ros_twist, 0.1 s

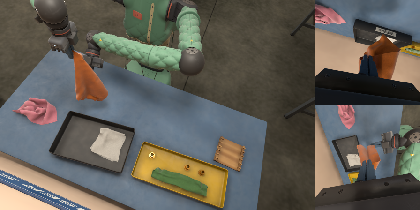R 755 -73 452, 0 0 -100, -99 -14 0, 2. L 718 -81 216, 83 14 -53, -16 99 0, 2. Base. Camera 1150 373 1089, -45 -8 -89, -35 93 9

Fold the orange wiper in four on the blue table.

right_twist: {linear: {x: 0.000, y: 0.000, z: 0.000}, angular: {x: 0.00, y: 0.00, z: 0.00}}
right_gripper: {position: 0.000}
left_twist: {linear: {x: -0.014, y: 0.001, z: 0.006}, angular: {x: 0.00, y: 0.00, z: 0.00}}
left_gripper: {position: 0.000}
cmd_vel: {linear: {x: 0.000, y: 0.000}, angular: {z: 0.00}}
